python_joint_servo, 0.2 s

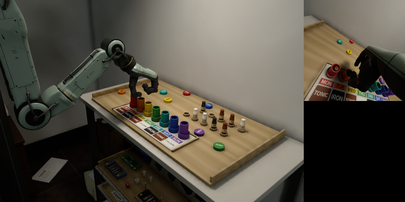R joints -33 -4 130 -2 -87 4, 445 249 88, 4 3 -100, 88 48 4, 11, tips 22 35 128, 23 78 130, 7 53 90, -14 49 80. Torso joints 613. Base. Camera 485 -733 528, -1 90 -43, 100 1 0
arm.servo_j([-0.573, -0.066, 2.275, -0.041, -1.520, 0.064])
arm.gripper.move(0.011)
arm.move_thumb(0.022, 0.035, 0.128)
arm.move_index(0.023, 0.078, 0.130)
arm.move_middle(0.007, 0.053, 0.090)
arm.move_ring(-0.014, 0.049, 0.080)
torso.move(0.613)
base.move(0.000, 0.000, 0.000)

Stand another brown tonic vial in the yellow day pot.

arm.servo_j([-0.486, 0.006, 2.214, 0.010, -1.523, -0.009])
arm.gripper.move(0.012)
